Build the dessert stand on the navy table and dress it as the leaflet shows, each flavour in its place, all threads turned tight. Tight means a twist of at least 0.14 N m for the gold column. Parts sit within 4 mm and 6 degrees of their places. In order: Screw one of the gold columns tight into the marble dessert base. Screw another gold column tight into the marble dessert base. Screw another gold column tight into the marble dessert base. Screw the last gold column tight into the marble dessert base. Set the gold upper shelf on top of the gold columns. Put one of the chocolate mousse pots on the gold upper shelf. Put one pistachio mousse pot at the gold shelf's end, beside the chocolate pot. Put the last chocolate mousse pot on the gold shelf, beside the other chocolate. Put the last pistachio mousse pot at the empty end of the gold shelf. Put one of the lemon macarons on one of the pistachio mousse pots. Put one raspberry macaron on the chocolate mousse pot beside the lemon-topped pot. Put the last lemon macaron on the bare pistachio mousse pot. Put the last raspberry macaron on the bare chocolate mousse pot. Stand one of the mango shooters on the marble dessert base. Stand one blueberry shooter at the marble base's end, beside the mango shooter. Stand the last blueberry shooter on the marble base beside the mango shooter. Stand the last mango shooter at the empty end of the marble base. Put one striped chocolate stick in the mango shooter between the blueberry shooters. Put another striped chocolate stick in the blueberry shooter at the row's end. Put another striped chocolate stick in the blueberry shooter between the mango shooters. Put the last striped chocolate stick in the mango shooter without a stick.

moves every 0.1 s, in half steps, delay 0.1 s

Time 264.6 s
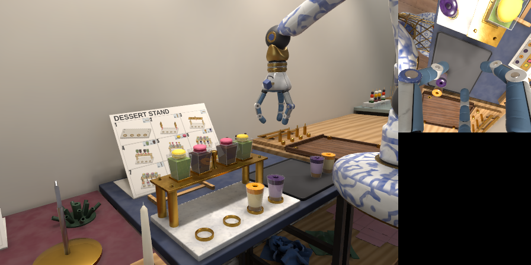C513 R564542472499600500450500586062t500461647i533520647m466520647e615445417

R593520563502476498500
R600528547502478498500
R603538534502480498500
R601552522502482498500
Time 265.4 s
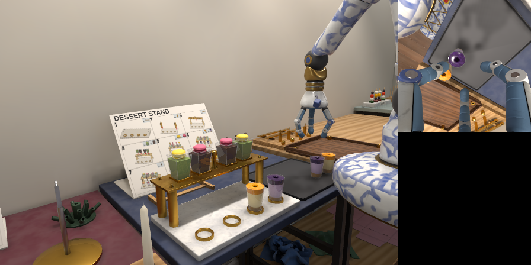C513 R599561484499600500431499572062t500461647i533520647m466520647e624443428

R518580500502498498500
R508546500
R504516499
hold
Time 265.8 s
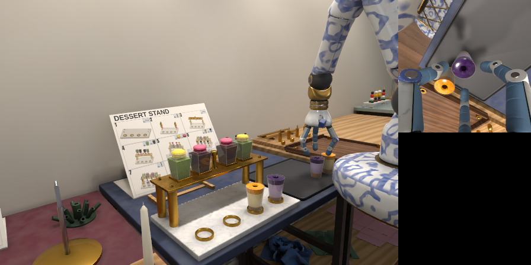C513 R603575484500600500430500571062t500461647i533520647m466520647e609448435

hold
R500516498500502500500
R502532498
R502534498500502502500
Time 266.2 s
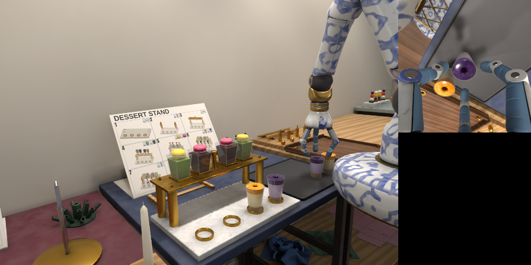C513 R603577484500600501430500572062t500461647i533520647m466520647e608448435

R502528498e480514521
R502516500e484510511
Re495504503
hold
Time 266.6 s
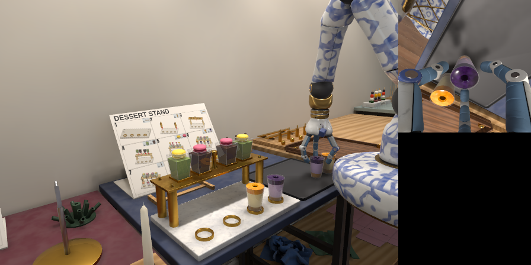C513 R603582484500600501431499572062t500461647i533520647m466520647e603451440

hold
Rt500503500i497498500m503498500
Rt500509500i493495500m507495500
Rt500512500i489494500m510494500
Rt500506500i496497500m505497500
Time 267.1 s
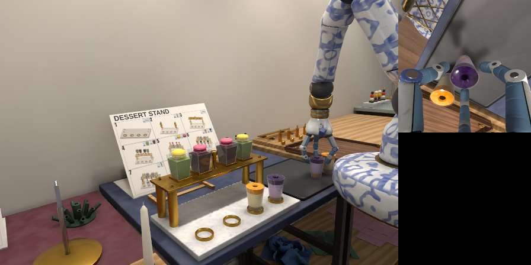C513 R603582484499600501430499572056t500464647i531518647m469518647e604451440

Rt500504499i494497498m506497498
R500500500500498500500t500506497i491494496m509495496
Rt500508497i489494496m510494496
Ri490495497m509495497
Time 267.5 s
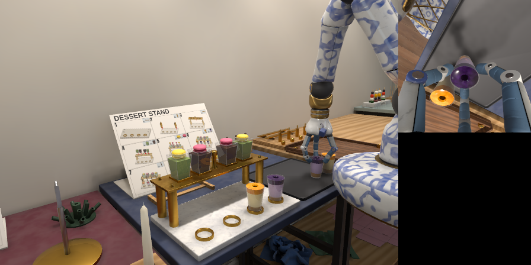C513 R603582484499600501430499572043t500471646i526515646m474515646e604451440

hold
Ri491495497
hold
hold
R495468497
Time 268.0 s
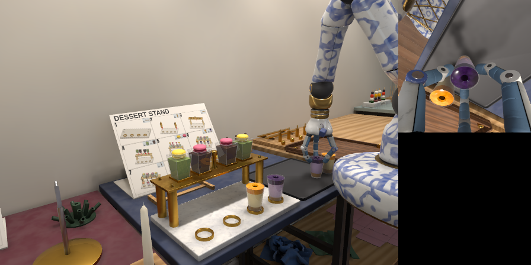C513 R603582484499600501430499571043t500471646i525515646m474514646e604451440

R490438492
R475418477
R458416464
R442422449
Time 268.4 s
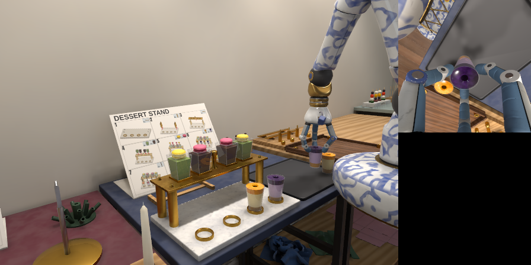C513 R599569481499600501430499571043t500471646i525515646m474514646e612446431

R434436438498500498500
R427448431e598490539
R422454430500500498500
R420458429
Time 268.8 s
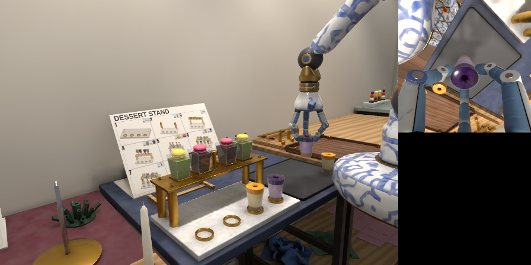C513 R585557468500600500430499571043t500471646i525515646m474514646e634441430

R417464423
R417470423
R417474425
R415478424
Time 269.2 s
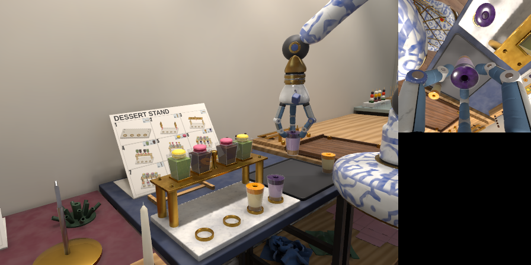C513 R568550453500600501430499571043t500471646i525515646m474514646e632441427

R412480422e442512436
R412484422e442518434
R412488422e442522436
R413494424e441528441
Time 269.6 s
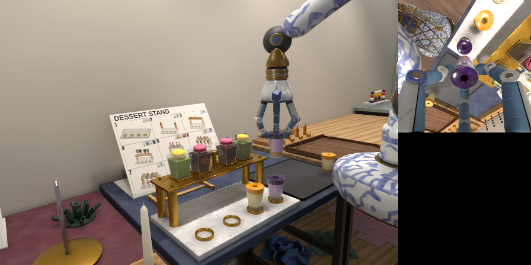C513 R551546437500600501430499571043t500471646i525515646m474514646e620444415

R413500424e440532445
R415510424e438538447
R415520424e437544450
R420538429e435550454
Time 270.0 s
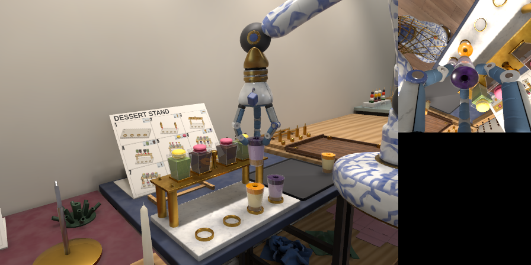C513 R533547421501600501430500571043t500471646i525515646m474514646e607451402

R425554434e437554460
R440574447e440556465
R455588460e445554472
R473590477e457546480
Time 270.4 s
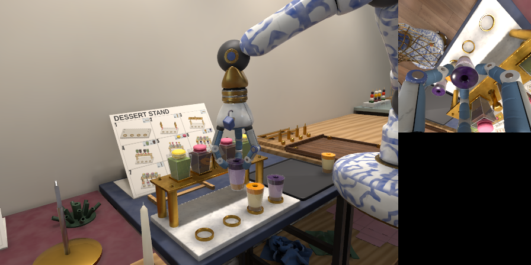C513 R519559408501600501430500571043t500471646i525515646m474514646e593462393

R488580490e469534488
R496548499
hold
hold
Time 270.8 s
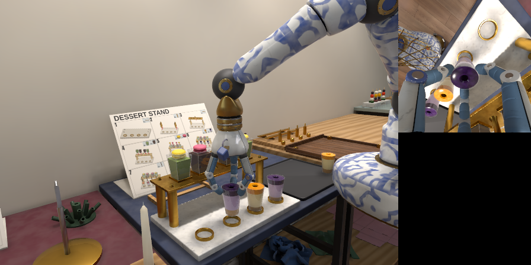C513 R516572406500600500430500571043t500471646i525515646m474514646e586470390

hold
R502512500498500502500
R502524500496500503500
R500524502
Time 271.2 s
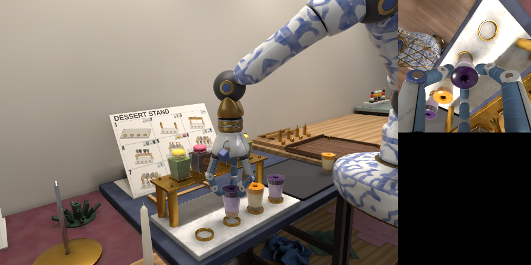C513 R516574406499600500430500571043t500471646i525515646m474514646e586470390

R500518502
R500514500
R500510500
R500506500t500506498i491494496m509496497
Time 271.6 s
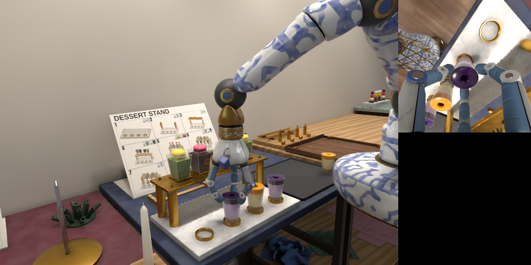C513 R516578406499600499430500571043t500471646i525515646m474514646e584472391

hold
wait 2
Rt500503499i496497499m505498499
Rt500501500i500500501m500500501
Rt500499500i501501500m499500500
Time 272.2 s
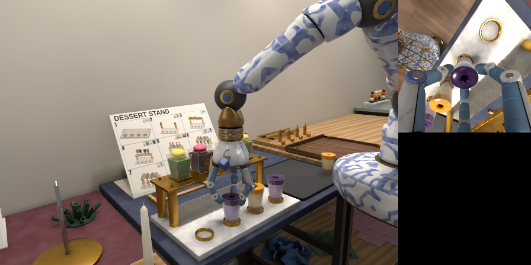C513 R516579406499600499430500571044t500471646i526515647m474515646e584472391

R500500500500498500500t500498500i501501500m498501500
Rt500497500i501501499
Rt500497500i502501500m498502500
Rt500493500i506504500m495503500
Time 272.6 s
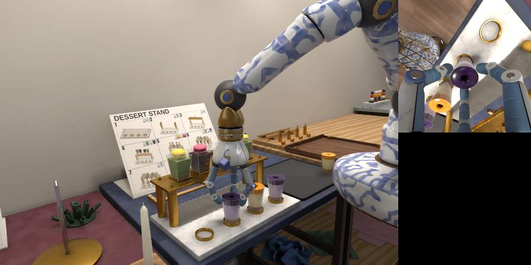C513 R516579406499600499429500571048t500468646i527516646m472516646e584472391

Rm495503500
Rt500495500m496503500
hold
R500494500
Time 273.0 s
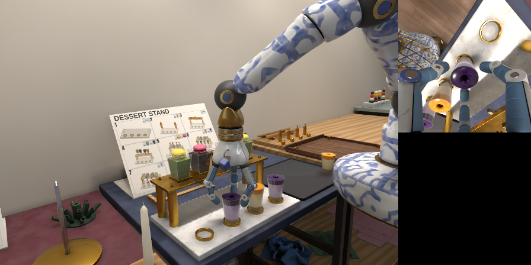C513 R516579406499600499429500571060t500462646i533519647m467519647e584472391

R502470502
R503440505m499500500
R507412515
R510400529e537458519
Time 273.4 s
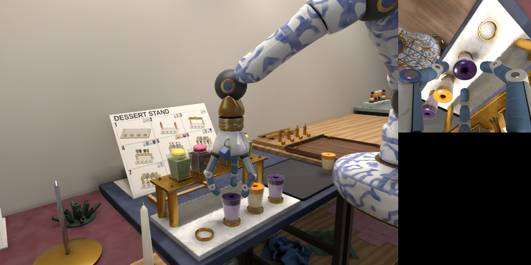C513 R517570406498600499429500571061t500461646i533519647m467519647e586469392

R518404547e538458525
R525414560e535460532
R534426575e534460538
R542438583e535464540
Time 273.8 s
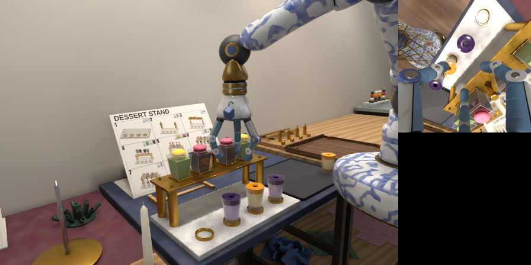C513 R521551417498600499429500571061t500461646i533519647m466519647e594460397

R547452590502498498500
R552462591
R558470592
R562478591
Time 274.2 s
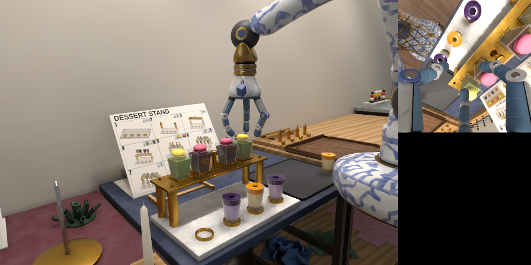C513 R531542435498600499429500570062t500461646i533519646m466519647e602452406

R568484590
R571490587
R576494582502498498500e539482533
R580496580e539484531
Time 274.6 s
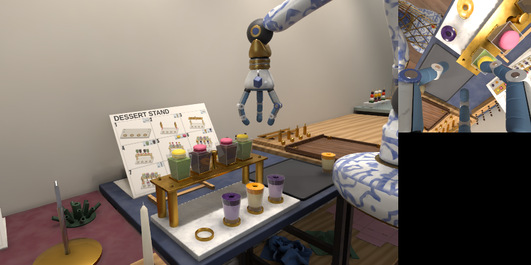C513 R545539454498600499429500570062t500461646i533519647m466519647e611447415

R583500575e543484532
R586504572e548486533
R591506567e552488534
R593508563e556490533
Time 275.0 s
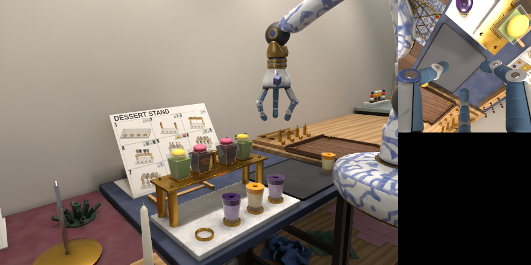C513 R563539469499600499428500569062t500461646i533519647m466519647e620443423

R596512558502498498500e557490531
R597516554
R600522549
R599528545
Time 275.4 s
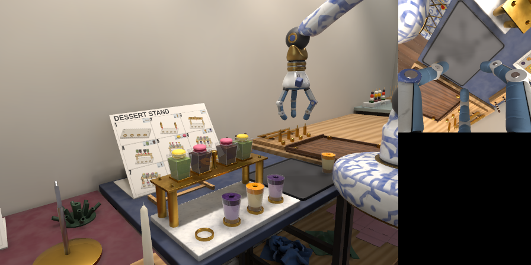C513 R586543483499600500427500569062t500461646i533519647m466519647e636441431

R598534539
R597542533e529502512
R590554528502498500500e477500497
R583564524e400504482
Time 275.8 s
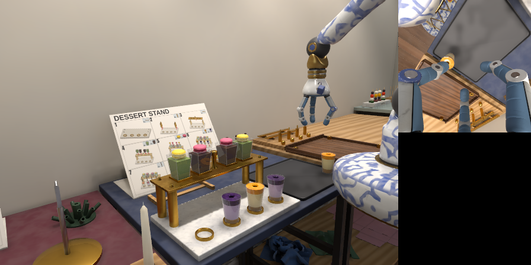C513 R603550489499600499427500569062t500461646i533519647m466519647e641442434

R568578521e359516498
R555592517e371528537
R537592513
R519576504
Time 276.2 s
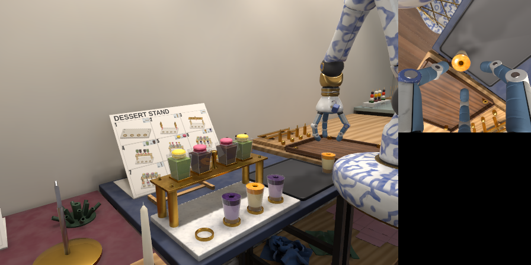C513 R617569493499600500427500568062t500461646i533519647m466519647e614446438

R506544499
R502516500
hold
hold
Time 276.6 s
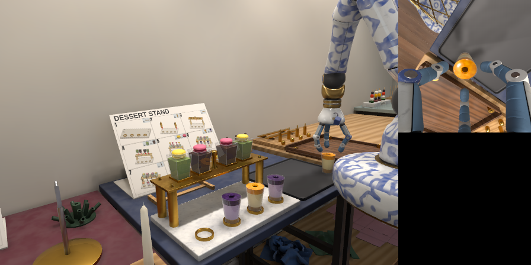C513 R618575493500600500427500568062t500461646i533519647m466519647e611449443

R498516502502502500500
R498532502
R498536500
R500528500
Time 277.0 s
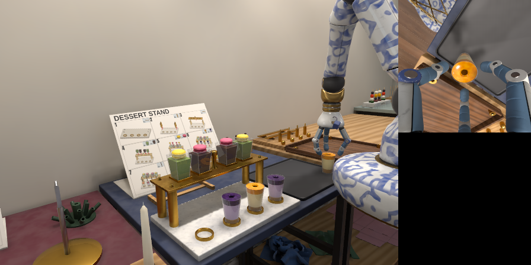C513 R618579493500600501427499569062t500461646i533519647m466519647e609450446

R500516500
hold
hold
hold
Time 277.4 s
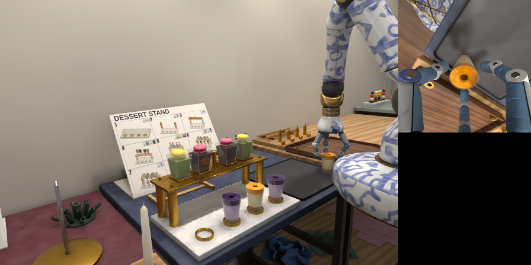C513 R618582493500600501427499569062t500461646i533519647m466519647e607452449

Rt500505500i495497500m505497500
Rt500511500i491494500m510495500
Rt500511500i490494500m510494500
R500498500500498500500t500501500i498499500m502499500
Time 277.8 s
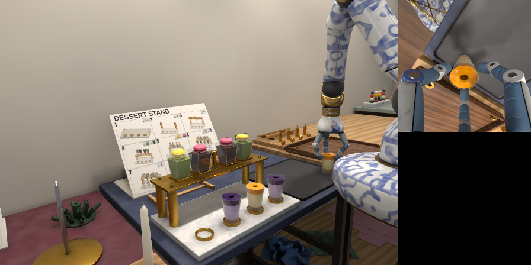C513 R618582493500600501427499569048t500468646i528516647m472516647e608452449

Rt500504499i494497498m506497498
R500500500t500507497i491495496m510494496
Ri490494496
Rt500508498
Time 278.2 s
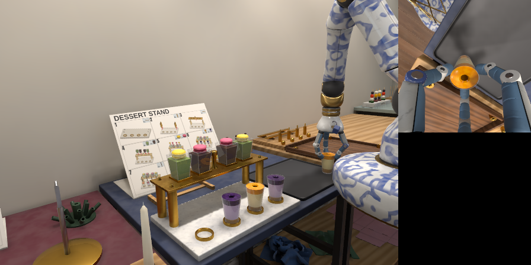C513 R618582493500600501427499568043t500470646i525514646m475515646e608452449

Rt500507498i491495497
hold
hold
R497470496
